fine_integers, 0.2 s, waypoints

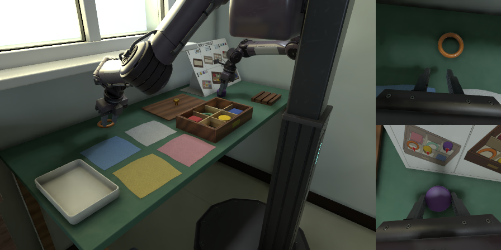R 405 -396 29, 25 4 -97, 17 -99 0, 53. L 552 262 53, 43 -4 -90, -8 -100 0, 36. Base. Camera -225 786 482, 53 -72 -45, -81 -59 0
40468,-39578,2852,-30828,-2678,-4005,5252,55185,26159,5307,30387,-1143,6974,3562,0,0,0

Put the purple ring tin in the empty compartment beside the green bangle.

40280,-39467,3999,-30824,-2666,-4024,4766,55192,26148,5308,30390,-1142,6968,3562,16,-4,0
